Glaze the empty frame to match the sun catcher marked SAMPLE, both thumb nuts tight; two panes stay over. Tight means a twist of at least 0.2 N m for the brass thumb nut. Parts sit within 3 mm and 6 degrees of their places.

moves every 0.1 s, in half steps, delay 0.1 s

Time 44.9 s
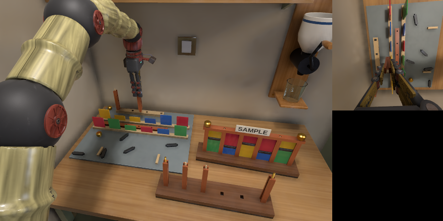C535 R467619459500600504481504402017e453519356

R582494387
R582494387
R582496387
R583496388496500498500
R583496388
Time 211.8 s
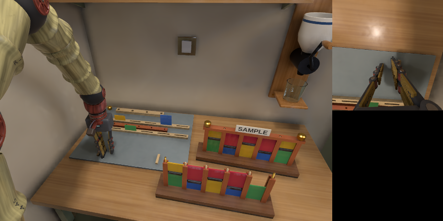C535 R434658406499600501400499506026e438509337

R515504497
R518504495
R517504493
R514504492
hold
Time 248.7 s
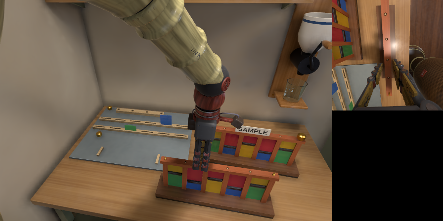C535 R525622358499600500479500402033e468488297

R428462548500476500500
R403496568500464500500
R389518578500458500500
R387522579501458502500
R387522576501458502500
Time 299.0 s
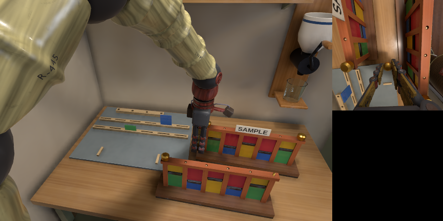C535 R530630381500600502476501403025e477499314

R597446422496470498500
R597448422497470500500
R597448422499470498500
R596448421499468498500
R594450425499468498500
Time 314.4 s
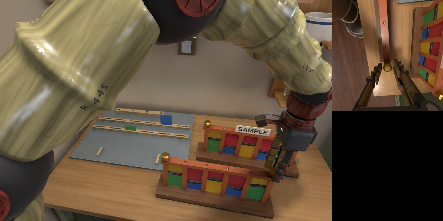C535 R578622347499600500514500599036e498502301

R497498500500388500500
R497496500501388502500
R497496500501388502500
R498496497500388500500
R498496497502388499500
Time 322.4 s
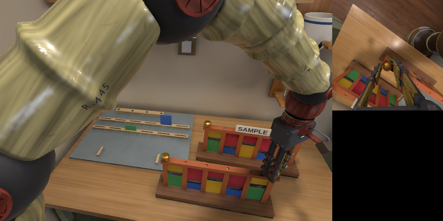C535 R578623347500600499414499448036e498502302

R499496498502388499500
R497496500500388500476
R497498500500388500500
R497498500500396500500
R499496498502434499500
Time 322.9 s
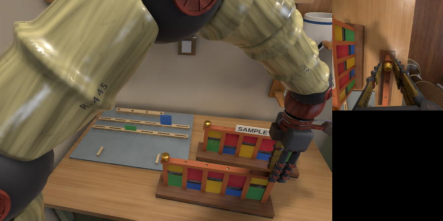C535 R578623347501600499500499400036e498502302

hold
R497496500500496500500
hold
hold
hold
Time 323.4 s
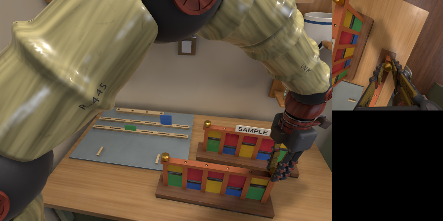C535 R578623347501600500520500402025e497501302

hold
R497498500500546500500
R497498500500592500500
R497498500500610500500
R496498501500612500500
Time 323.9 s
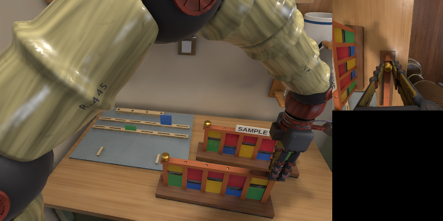C535 R578623347501600500477500403024e497502302

R496498501500612500500
R496498501498612501500
R496498501498612501500
R496498501498612501500
R496498501500612500500
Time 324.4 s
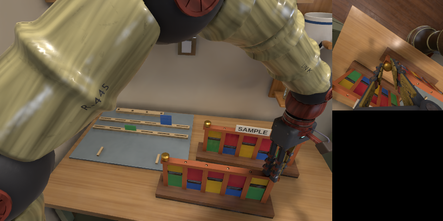C535 R578623347500600499405500469024e498502302

R496498501500612500500
R496498501500612500500
R496498501500612500500
R496498501500612500500
R496498501500612500500
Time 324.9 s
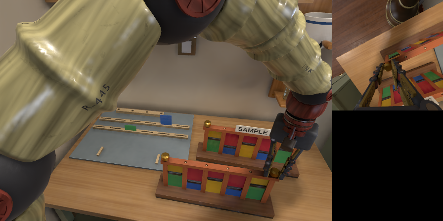C535 R578623346500600500425500566024e498502302

R496498501500612500500
R496498501500612500500
R496498501500612500500
R496498501500612500500
R496498501500612500500
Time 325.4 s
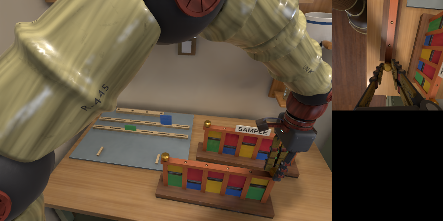C535 R578623346500600500517500598024e498502301

R496498501500612500500
R496498501500612500500
R497498500500612500500
R497498500500612500500
R497498500500612500500
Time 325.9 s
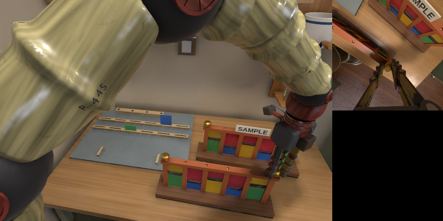C535 R578623347500600501593499536024e498501301

R497498500500612500500
R497498500500612500500
R497498500500612500500
R497498500500604500511
R497498500500566500500
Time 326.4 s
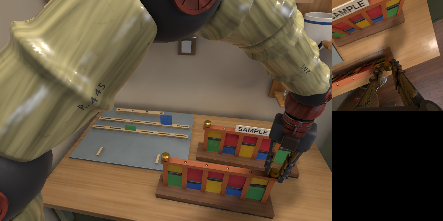C535 R578623347501600501579499439024e497501301

hold
R497498500500504500500
hold
hold
R497496500500492500500
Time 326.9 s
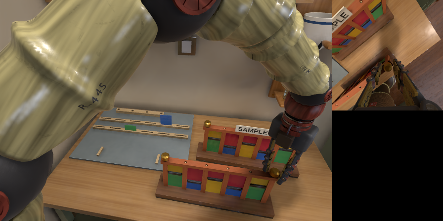C535 R578623347501600500566500424036e497501301

R497496500500454500500
R497496500500412500500
R497496500500390500500
R499496498500386500500
R499498498500386500500
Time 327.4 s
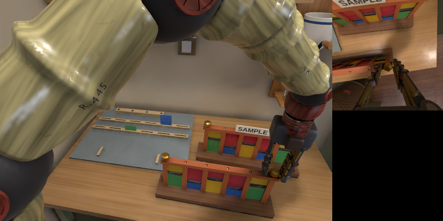C535 R578623347501600500598499479036e497501301

R497498500501386502500
R496496498501386502500
R499496498502386499500
R499496498502386499500
R497496500500386500500
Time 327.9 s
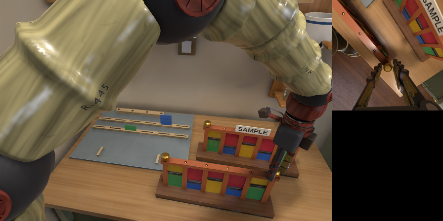C535 R578623347500600501567499574036e498502301

R497496500500386500500
R497498500500386500500
R499496498500386500500
R499496498500386500500
R497496500502386499500
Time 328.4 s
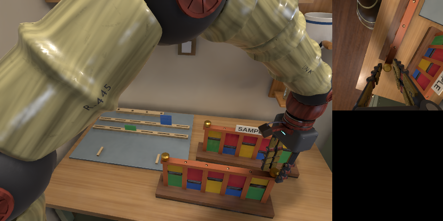C535 R578623347499600500469500595036e498502302

R497498500502386499500
R497496500500386500500
R499496498500386500476
R499496498500388500500
R497498500500394500500
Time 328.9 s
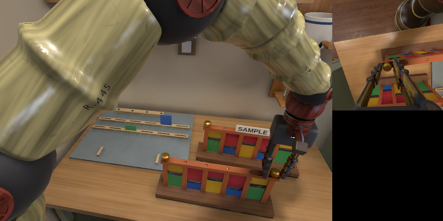C535 R578623347499600499402500521036e498502302

R497498500500432500500
hold
hold
R496496498500500500500
hold
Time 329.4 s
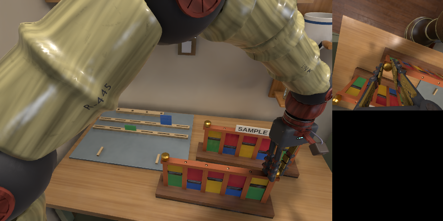C535 R578623347500600499402500481025e498502302

hold
R494496499500544500500
R494496499500588500500
R494496499500608500500
R494496499500610500500
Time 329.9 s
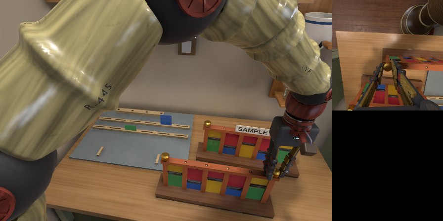C535 R578623347500600499402500520025e498502302

R494496499500610500500
R494496499500610500500
R494496499500608500500
R496496501500608500500
R496496501500610500500
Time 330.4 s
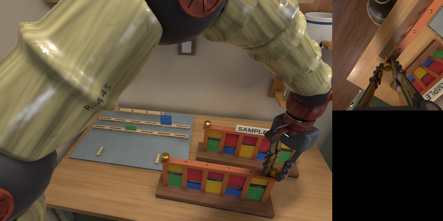C535 R578623346500600500463500593025e498502302

R496496501500610500500
R496496501501610502500
R496496501500608500500
R496496501500596500500
R496496501500580500500
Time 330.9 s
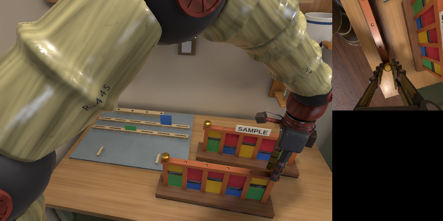C535 R578623346500600500556500583025e498502301

R497496502501570502500
R496496501502562499500
R497498500502554499500
R497498500500546500500
R497496500498528501500
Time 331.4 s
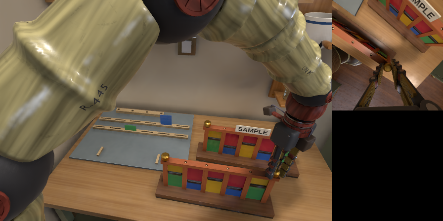C535 R578623347500600501591500541025e498502301

hold
hold
R497496500500502500513
hold
hold
hold
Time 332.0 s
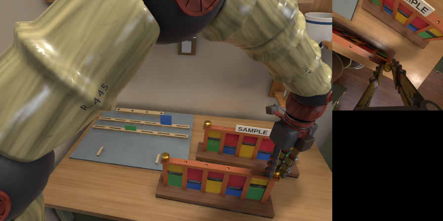C535 R578623347500600501594500534027e498502301

hold
hold
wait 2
R497488500500500500522
R496474498
R499450498
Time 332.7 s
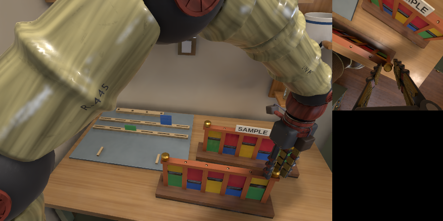C535 R578623347500600501594500533038e498502301

R497428500
R497410500
R497402500
R497404500
R497420500
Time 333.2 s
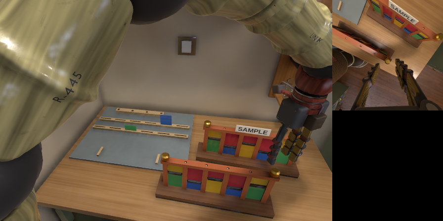C535 R578604347500600501594499533055e492496298

R497444500
R497466500
R497482500
hold
hold
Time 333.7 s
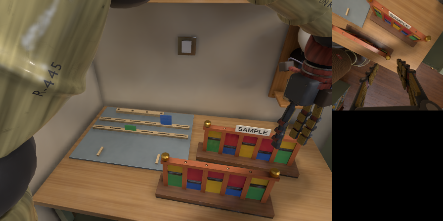C535 R577591347500600501594500533060e489493296

hold
hold
hold
R498498497
hold
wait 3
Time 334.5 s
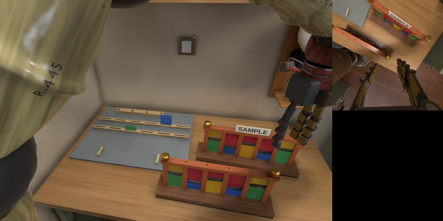C535 R577591346500600501594500533060e489493296

hold
hold
hold
hold
hold
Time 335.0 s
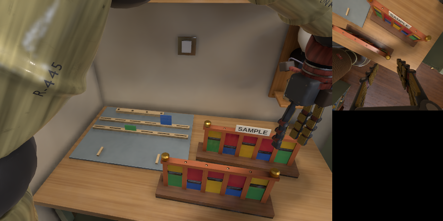C535 R577591347500600501594500533060e489493296

done
